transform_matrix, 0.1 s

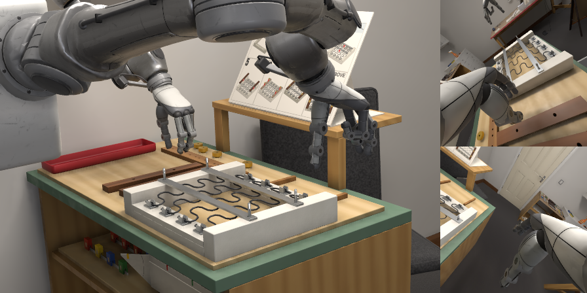R 505 -396 235, 0 0 -100, 100 -1 0, 104, tips 9 -10 133, 26 112 135, 7 113 135, -11 43 72. L 553 223 121, 1 -1 -100, -13 99 -1, 42, tips 14 -22 134, 26 -80 136, 7 -80 135, -11 -43 71. Base. Camera -353 -1279 592, 55 79 -26, 81 -58 -5
right matrix: 0.007 1.000 0.000 0.505 1.000 -0.007 0.001 -0.396 0.001 0.000 -1.000 0.235; gripper: 0.104; thumb: 0.009 -0.010 0.133; index: 0.026 0.112 0.135; middle: 0.007 0.113 0.135; ring: -0.011 0.043 0.072
left matrix: -0.992 -0.129 0.006 0.553 -0.130 0.992 -0.005 0.223 -0.006 -0.006 -1.000 0.121; gripper: 0.042; thumb: 0.014 -0.022 0.134; index: 0.026 -0.080 0.136; middle: 0.007 -0.080 0.135; ring: -0.011 -0.043 0.071
base: 0.000 0.000 0.000

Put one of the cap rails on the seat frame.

right matrix: 0.007 1.000 0.001 0.505 1.000 -0.007 0.001 -0.396 0.001 0.001 -1.000 0.235
left matrix: -0.999 -0.036 0.001 0.551 -0.036 0.999 -0.003 0.243 -0.001 -0.003 -1.000 0.100; gripper: 0.041; thumb: 0.014 -0.023 0.134; middle: 0.007 -0.079 0.135
